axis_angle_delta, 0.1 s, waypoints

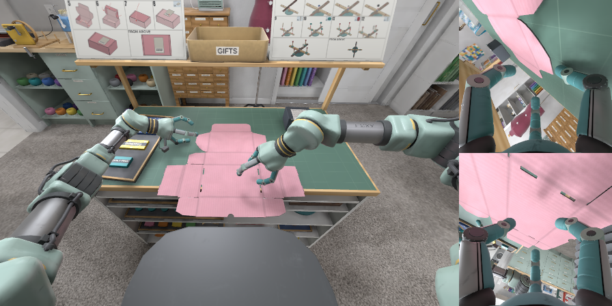R 463 -72 83, 13 50 -86, -99 12 -9, 74, tips 0 -45 146, 39 23 147, -39 22 147. L 702 174 54, 36 -79 -50, -16 48 -86, 73, tips 0 44 146, 39 -22 146, -39 -23 146. Base. Head 0 46. Camera 107 0 545, 69 0 -72, 0 -100 0

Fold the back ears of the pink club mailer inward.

right position: -0.6 0.4 -0.2; rotation: 0.66 0.03 -0.75 0.7; gripper: 7.0; thumb: 0.0 0.2 0.0; index: -0.3 -0.2 -0.1; middle: 0.3 -0.2 -0.1
left position: 0.0 -0.1 -0.1; rotation: 0.21 0.11 -0.97 0.3; gripper: 7.4; thumb: 0.0 0.0 0.0; index: 0.0 0.0 0.0; middle: 0.0 0.0 0.0
base: 0.0 0.0 0.0
